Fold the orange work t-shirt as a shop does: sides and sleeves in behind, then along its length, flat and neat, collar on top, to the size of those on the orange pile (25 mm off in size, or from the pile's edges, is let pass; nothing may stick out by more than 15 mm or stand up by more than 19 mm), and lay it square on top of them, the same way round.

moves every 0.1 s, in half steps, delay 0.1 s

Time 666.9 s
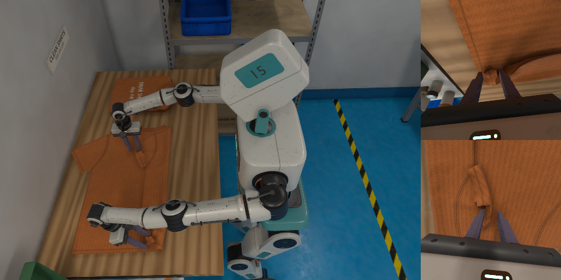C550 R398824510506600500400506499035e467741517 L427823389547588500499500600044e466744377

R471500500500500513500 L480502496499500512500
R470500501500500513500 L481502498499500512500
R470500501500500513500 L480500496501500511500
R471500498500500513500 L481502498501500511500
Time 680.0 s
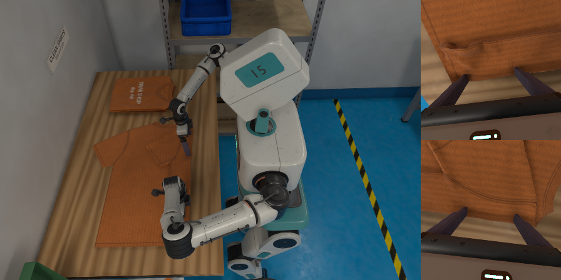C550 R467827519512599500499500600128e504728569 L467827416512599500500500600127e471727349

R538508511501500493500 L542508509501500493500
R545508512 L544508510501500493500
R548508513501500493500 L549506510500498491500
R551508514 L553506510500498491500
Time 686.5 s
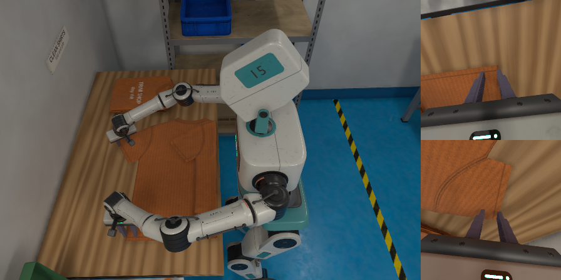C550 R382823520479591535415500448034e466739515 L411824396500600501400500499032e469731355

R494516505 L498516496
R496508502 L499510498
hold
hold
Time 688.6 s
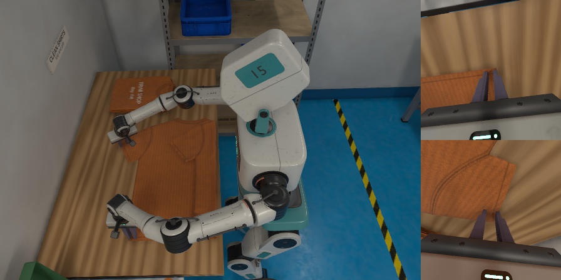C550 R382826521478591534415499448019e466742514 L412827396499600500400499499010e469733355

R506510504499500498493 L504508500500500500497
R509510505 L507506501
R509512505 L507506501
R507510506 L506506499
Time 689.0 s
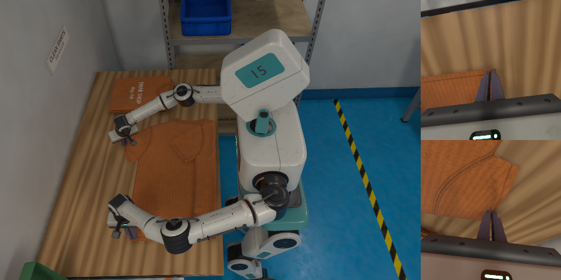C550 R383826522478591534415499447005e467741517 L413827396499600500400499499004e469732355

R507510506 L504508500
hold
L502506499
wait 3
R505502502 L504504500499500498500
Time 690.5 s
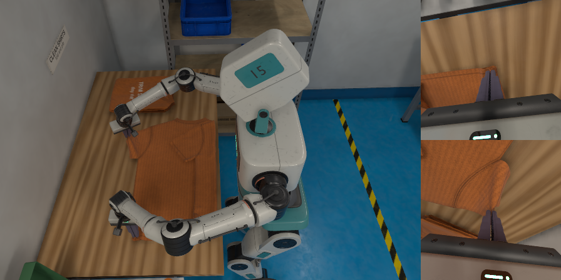C550 R391809522482592534412500452004e469729527 L416821396501600500400501499002e470729352

R551440501494518496500 L520478500
R558446502493520494500 L522480501
R563452502493522494500 L522482501
R567458502491524495500 L522486501
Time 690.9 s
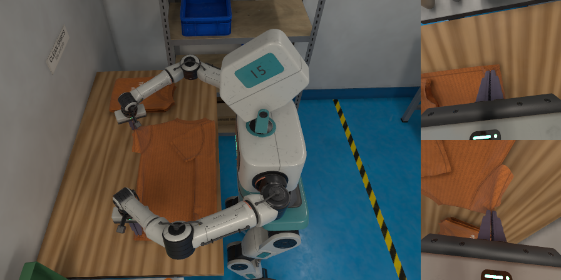C550 R403796523488594532406500465004e474720537 L421816396501600500400501499002e472725348

R567464502491524495500 L524490500
R570474503489526496500 L525490502
R572482502489528496500 L525492502
R573488501489528496500 L525496502
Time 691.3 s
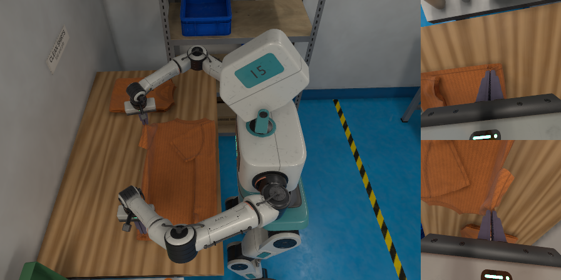C550 R418789523496596526401500483004e481716547 L426814396501600500400501499002e474723345

R573492501490528498500e540492543 L524498500
R572502504490528498500e542496542 L524500500
R572508502488528499500 L522504501
R569516501488528499500 L522506501
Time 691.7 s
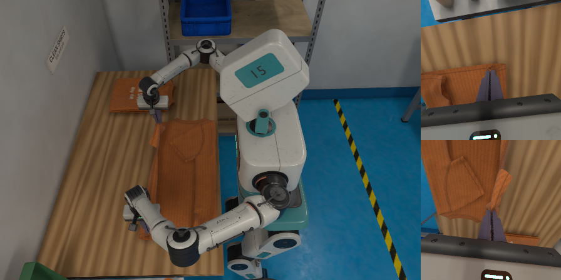C550 R434788523501598519400500504004e490714556 L432814396501600500400501499002e476722342

R567520502488526499500 L522506501
R565526503489526501500 L522510501
R563532502489526501500 L521512501
R558540502491524500500 L518514501
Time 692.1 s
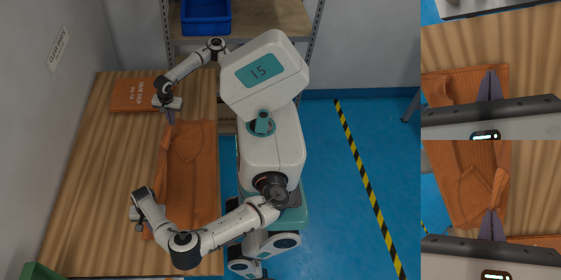C550 R449793523503599510403500525004e501718566 L437816397501600500400501499002e477722340

R554546502492522502500 L515514500
R547550502493520503500 L515516500e500500500
R542552500495518503500 L513516500
R536554501494516501500 L509516500
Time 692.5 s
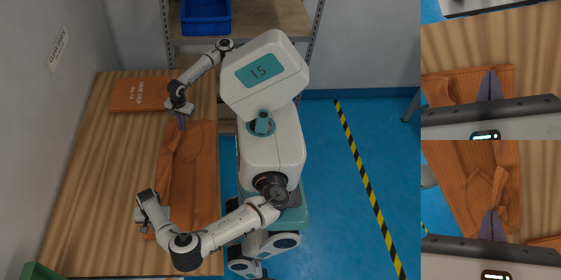C550 R461804523502600504408500540004e511724572 L440819396501600500400501499002e478722339

R531556501494512501500 L508518498
R522554501496510502500 L506516499
R516550501498508501500 L504514500
R512546501498504501500e504502500 L503514501
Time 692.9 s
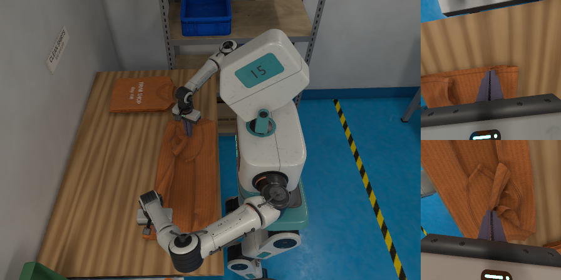C550 R467816523502600500413501549004e517728574 L442822396501600500400501499002e478724338

R506540499499502503500e498502501 L501512502
R502530499 L500510500
R503524501500502500500 L499508498
R502514499
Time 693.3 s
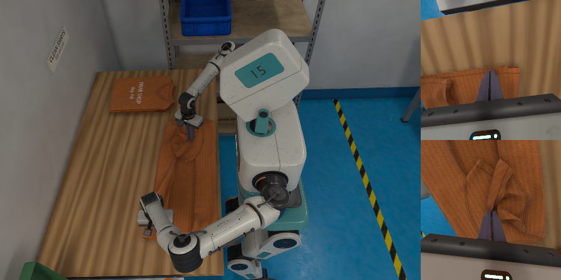C550 R468824523501600500413501550004e517730574 L442825397501600500400501499002e477725339

L500502500
R500502500
hold
R500498500
R496480500500496500500
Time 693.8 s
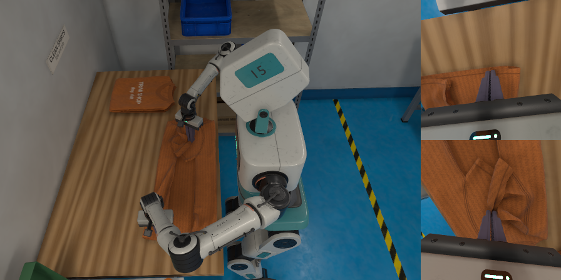C550 R468825523501600500414501550004e516730574 L442825397501600500400501499002e477725339

R489460501500494500500
R483452501500494500500
R479452503500492500500
R477454502500492500500
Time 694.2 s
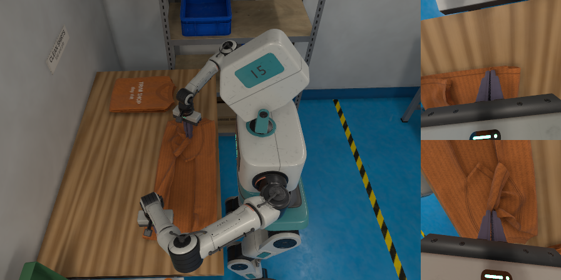C550 R465815524500600500411500545004e517728574 L442825397501600500400501499002e477725339

R472456502500492500500
R462454504502490499500
R454452506504486498500
R444450508504484498500e459474479
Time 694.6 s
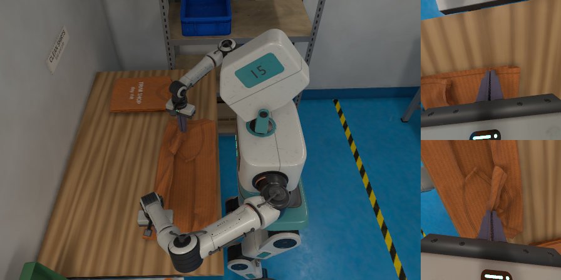C550 R457805525501600501407501538004e513725573 L442825397501600500400501499002e477725339

R437450507504484500500
R435454508506484499500
R440460508506484499500
R452470507504484500500
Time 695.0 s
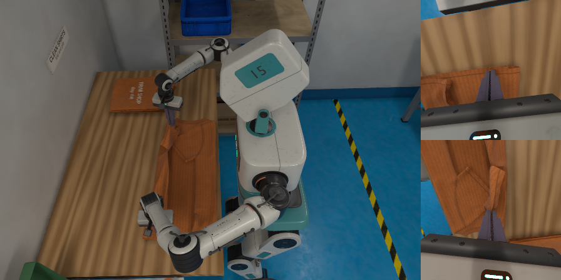C550 R445795527502600504404501527004e505721569 L442825397501600500400501499002e477725339

R471482505504488500500
R493496503501496502500
R511508504498506501500
R527520505496510502500
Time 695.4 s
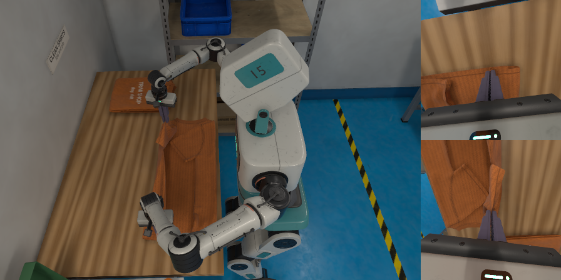C550 R440792528501600506402500522004e501719566 L442825397501600500400501499002e477725339

R538526506495512503500
R545532508494512501500
R545536508496510500500
R544538504496510500500
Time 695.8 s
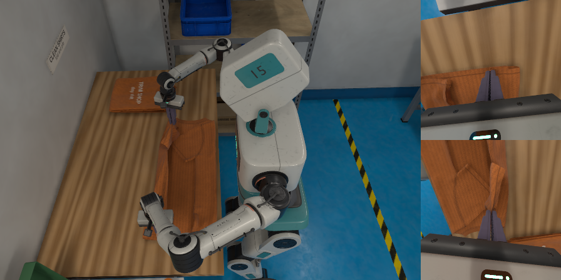C550 R450800529500600502405500531004e510723571 L442825397501600500400501499002e477725339

R539536504496512500500
R533536505497510499500
R530536504500506500500
R528538503500506500500
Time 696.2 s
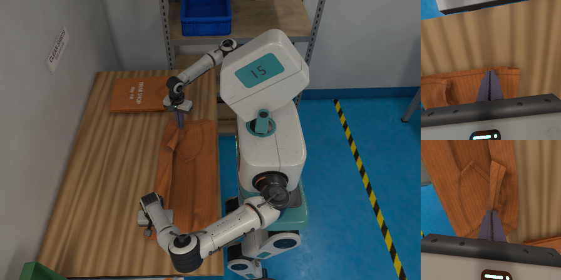C550 R457807530500600500407501537004e516726574 L442825397501600500400501499002e477725339

R526540503500506500500
R523542502500506500500
R521544501500506500500e510504502
R521546501500506500500e505504502
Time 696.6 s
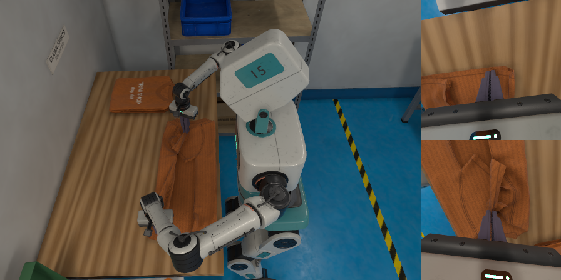C550 R463816530500600500409500541004e519729575 L442825397501600500400501499002e477725339

R518542501500504500500e503506501
R511526499
R503508501500502500500
hold
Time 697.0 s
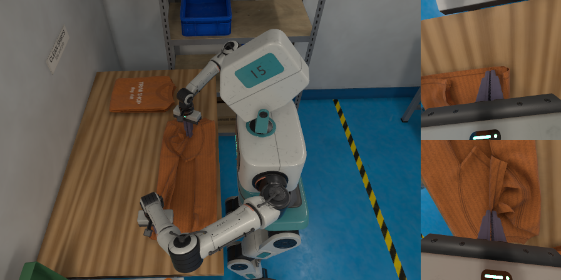C550 R466823530500600500410500544004e520730575 L442825397501600500400501499002e477725339

R500500500
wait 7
R500506500 L500504500
R500510500500500500510 L499504503
R500510500501500502503 L499506503499500503500
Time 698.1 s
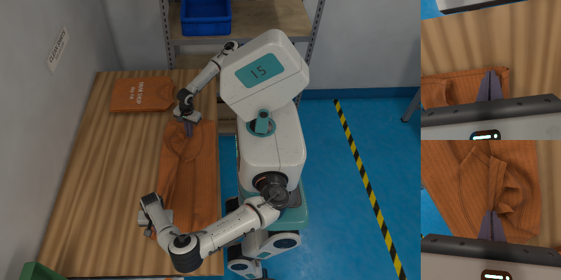C550 R466824530500600500410500544004e520730575 L442825397501600500400501499002e477725339

R500506500501500502507 L501506502499500503510
R502504499 L503504501500500500507
R503504497500500500517 L504506500502500499518
R505502496 L507504501
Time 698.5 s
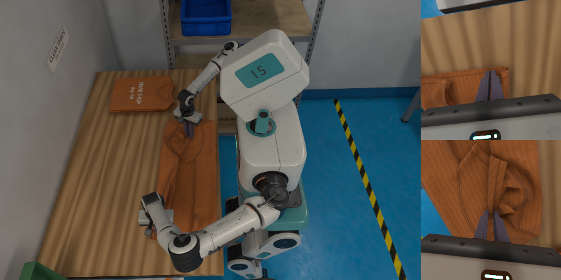C550 R466825530500600500410500544010e520730575 L442826397500600500400500499012e477725339

R507500497500500500521 L509500500500500500514
R508500498 L512500501
R509500496 L512500501
R513500494499498498500 L512498501
